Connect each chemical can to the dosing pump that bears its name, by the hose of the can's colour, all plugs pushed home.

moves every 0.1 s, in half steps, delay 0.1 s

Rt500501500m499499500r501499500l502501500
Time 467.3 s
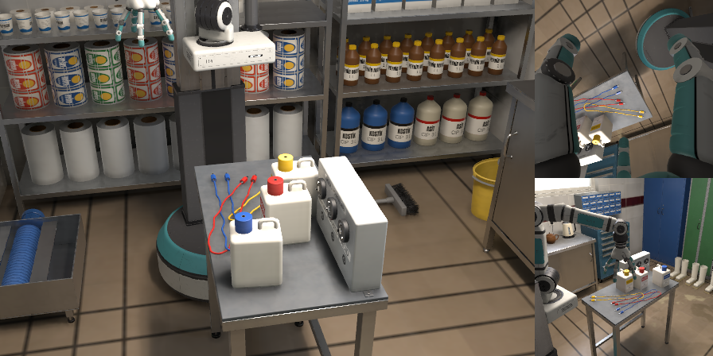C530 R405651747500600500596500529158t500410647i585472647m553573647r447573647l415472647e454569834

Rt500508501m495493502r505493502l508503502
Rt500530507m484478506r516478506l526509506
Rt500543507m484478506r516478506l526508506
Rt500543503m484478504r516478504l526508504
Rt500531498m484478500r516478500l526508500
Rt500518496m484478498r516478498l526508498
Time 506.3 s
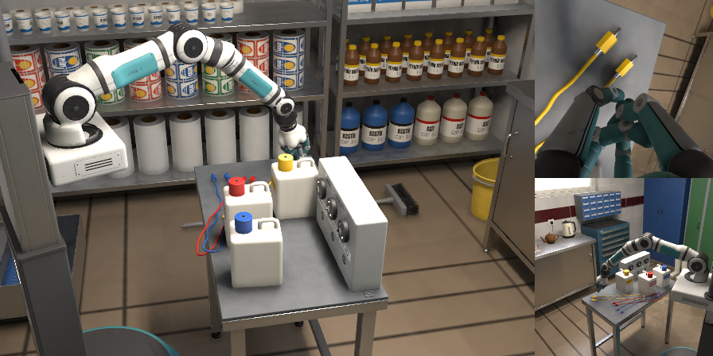C530 R531756725525593525584492446003t500484646i485503616m505508645r501497634l520507589e446634668

Rt500496499m508510501r490515508
Rm507509501r490514505
Rr493511504
Rt500499500
Rr498504501
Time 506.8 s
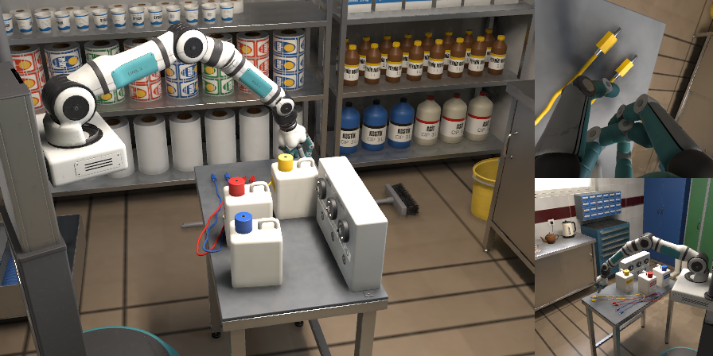C530 R531756725525593525584492446032t500477645i485504616m515521646r486519646l520508590e446634668

Rt500498501r499501500
hold
Rt500498502
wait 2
R496492504500498500500
R494488514500494497500
R495498530500490494500
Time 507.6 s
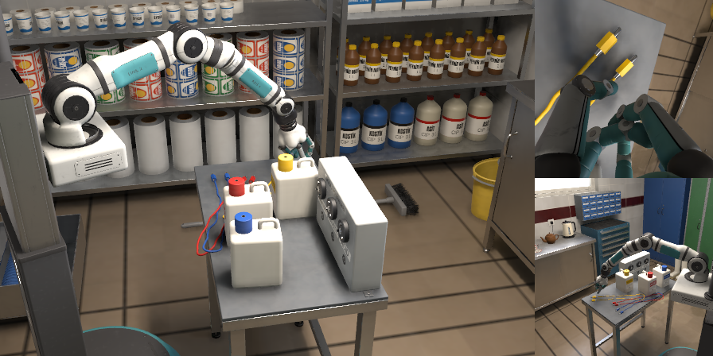C530 R530755726525593526584492446037t500474647i485504616m515522647r485521647l520508590e445634668

R496516539502488496500
R496528528502492496500
R498528510
R499516499
R499504496
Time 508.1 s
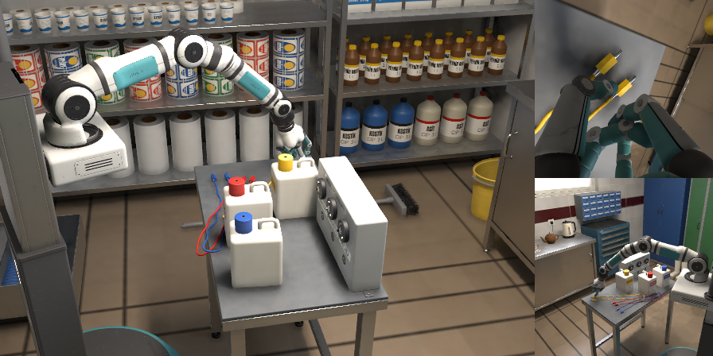C530 R530760733527592528587489453037t500474647i485504616m515522647r485521647l520508590e445639671

hold
hold
R501506499501502501500
R503516503501504501500
R503522503
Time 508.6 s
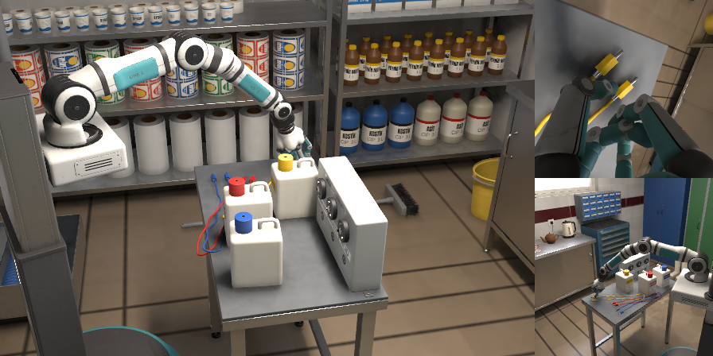C530 R530762733526592528587490451037t500474647i485504616m515522647r485521647l520508590e445642672

R503522503
R504516502
R503510500
R503502500
R499500499
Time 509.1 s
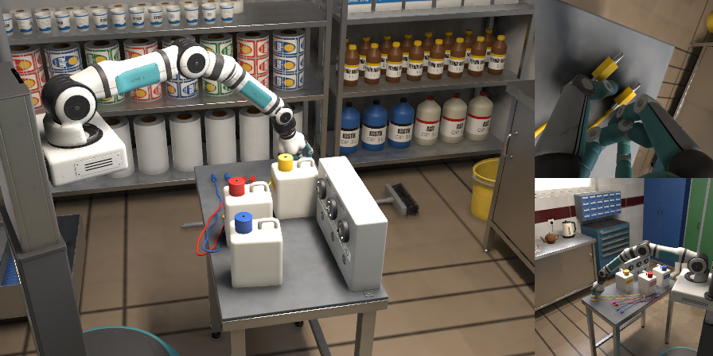C530 R531767734526592528587490451037t500474647i485504616m515522647r485521647l520508590e446647672

hold
hold
Rt500510500m494491500r506492500
Rt500514500r510486495
Rm494491501r511485493
Rt500507499m493490499r512484490
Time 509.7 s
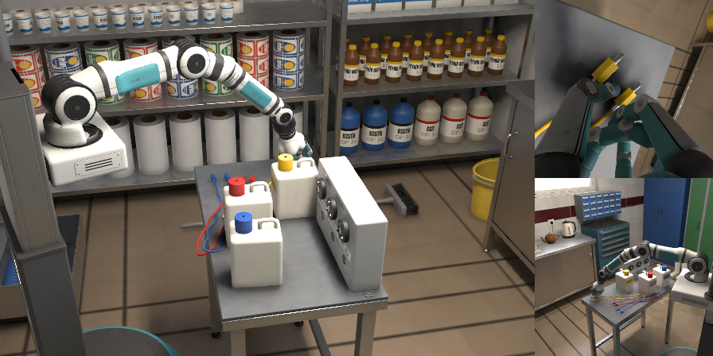C530 R531767734527592528587490451024t500481648i485504616m512517647r489516647l520508590e446647672

Rt500505499m492489497r511484489
R500498497t500509496r511483487
Rt500515491m493491495r510482484
Rt500521488r510482484
Rt500522487m495495497
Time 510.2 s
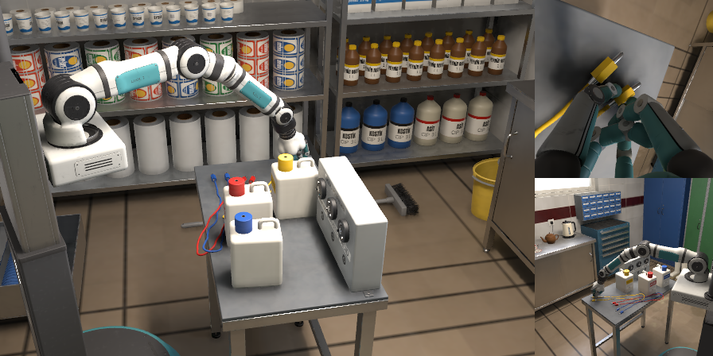C530 R531767734527592528587490451009t500481650i485504616m507508647r496507642l520508590e446647672

Rt500524486m494495496
hold
hold
hold
R498476486499500501500
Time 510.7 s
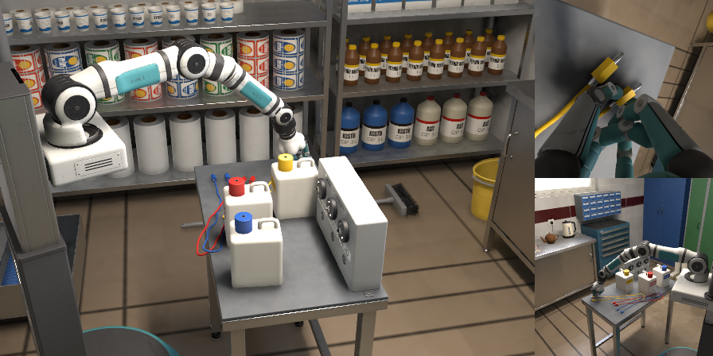C530 R531767734527592528587490451009t500484649i485504616m507510648r495509643l520508590e446647672

R499454473498502504500
R500442459497502506500
R497450450498502507500
R497468465498500504500
hold
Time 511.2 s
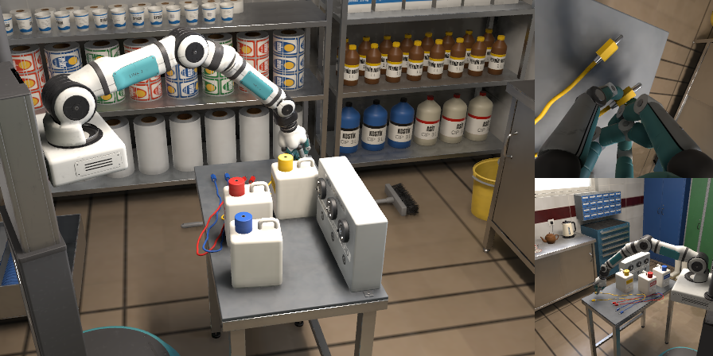C530 R531756726523594526586492450009t500485649i485504616m507510648r495509643l520508590e446635668

R499498499499500501500
R500498500
hold
R499494493
R498478472501502501500
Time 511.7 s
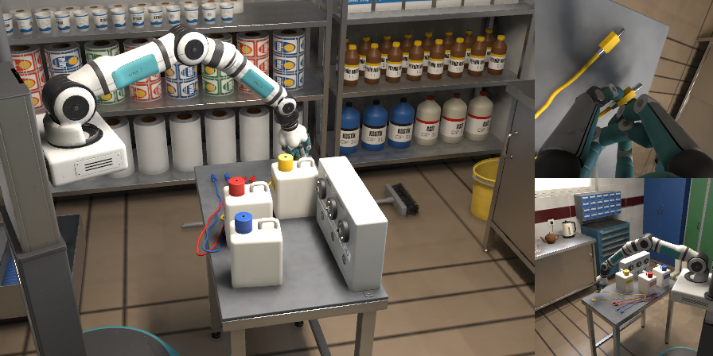C530 R531756725523594525586493450009t500485648i485504616m507511648r495510644l520508590e446635668

R499458446504504504500
R501440425505508509500
R501432417508512512500
R499426414508512512500
R494424415508510512500
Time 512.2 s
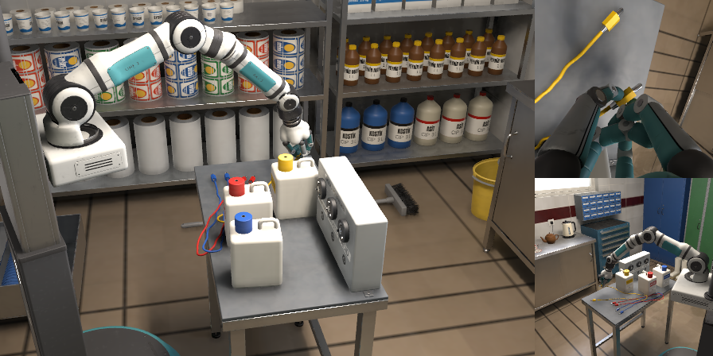C530 R531744711519594528583499445010t500486648i485504616m507511648r495510644l520508590e446623659

R491424415507510510500t500505496m493488492
R491426415507510510500t500502497
R493426413507510507500t500501497
R494430412508510506500
R493434408508512506500t500512494r510486487
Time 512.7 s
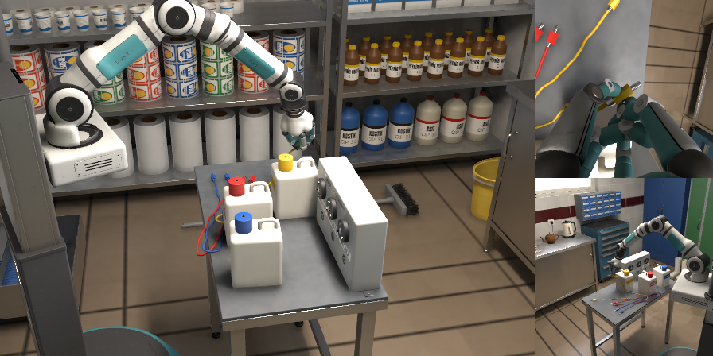C530 R529722686514593534577511437008t500477650i485504616m507504645r496503640l520508590e440603641

R492444404508516506500t500514493r509489488
R489462398510518507500
R488482393511516509500
R488508393508512512500
R486530395507508516500
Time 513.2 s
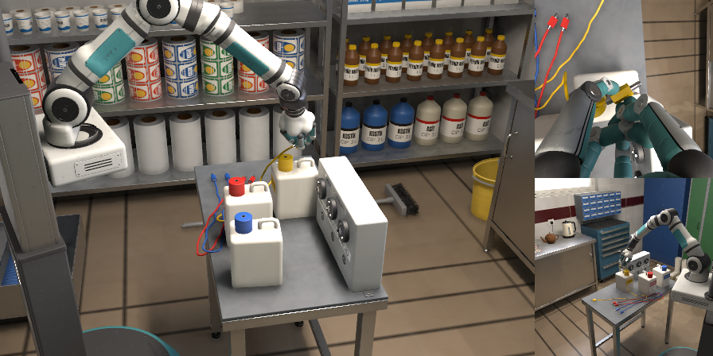C530 R527712659514590541566522428008t500476650i485504616m507503645r496502640l520508590e436597627

R483546400508504517500
R483554403508502517500
R484564413511506514500
R490576425514516512500
R500590448517532506500
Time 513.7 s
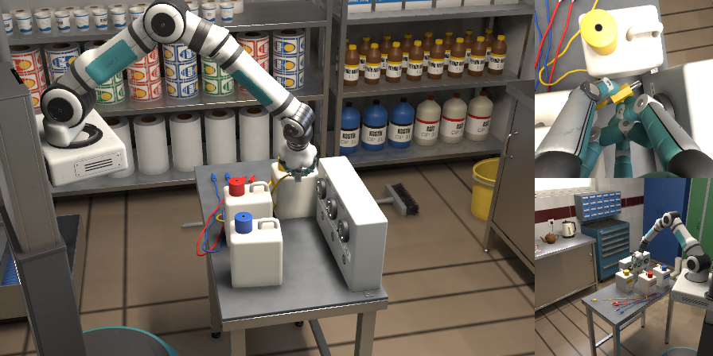C530 R523727634503587548557538427008t500476649i485504616m507503645r496503640l520508590e445608613

R512596469517546501500
R517592486511548498500
R521580496506544497500
R521558505501532499500
R515538510500518500500
